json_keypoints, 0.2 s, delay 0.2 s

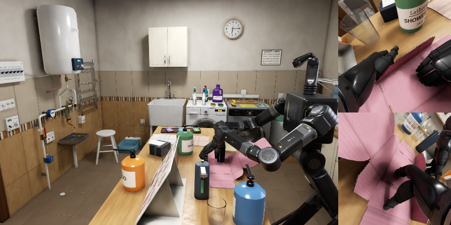R 452 -104 874, 1 4 -100, -2 100 4, 96, tips 15 -14 123, 21 106 124, 5 106 125, -12 107 122, -27 103 103. L 523 19 918, -25 -23 -94, -97 15 22, 0, tips 64 -96 80, 23 -81 105, 5 -84 111, -13 -78 105, -32 -69 91. Base. Camera 589 1383 1537, 15 -96 -23, -99 -15 -1
{"right": {"points": [450.7, -108.1, 994.1, 453.0, -161.8, 872.2, 451.2, -45.9, 876.2], "thumb": [14.6, -13.6, 122.5], "index": [21.1, 105.7, 124.2], "middle": [5.4, 105.8, 124.6], "ring": [-12.1, 106.9, 121.5], "little": [-27.4, 103.0, 103.0]}, "left": {"points": [552.0, 46.6, 1031.6, 513.0, 20.9, 920.7, 532.3, 18.0, 916.3], "thumb": [64.1, -95.8, 79.5], "index": [22.8, -80.5, 104.7], "middle": [4.9, -84.3, 111.3], "ring": [-13.2, -78.3, 105.4], "little": [-31.5, -69.4, 91.1]}, "base": [0.0, 0.0, 0.000]}

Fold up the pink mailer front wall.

{"right": {"points": [449.8, -107.4, 981.9, 449.6, -163.4, 860.9, 448.9, -47.4, 862.9], "thumb": [14.9, -12.0, 123.1], "index": [21.1, 105.6, 124.3], "middle": [2.5, 106.7, 126.2], "ring": [-12.6, 106.7, 121.6], "little": [-27.8, 105.0, 102.4]}, "left": {"points": [501.1, 48.3, 1026.2, 476.3, 20.2, 911.7, 496.0, 17.2, 909.9], "index": [22.9, -80.2, 105.0], "middle": [5.0, -84.2, 111.3], "ring": [-13.2, -78.2, 105.4], "little": [-31.5, -65.4, 90.1]}}
